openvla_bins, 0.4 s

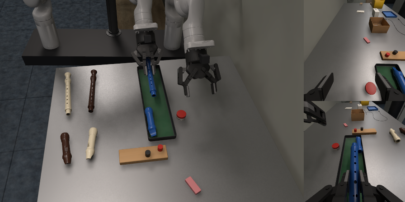R -10 -124 1049, 12 99 -6, -99 11 -7, 19. L 167 -31 920, 12 99 -4, -99 11 -13, 85. Camera 1649, 3 -66 -75

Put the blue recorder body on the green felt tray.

135 157 159 126 123 131 1 129 128 127 128 128 128 255
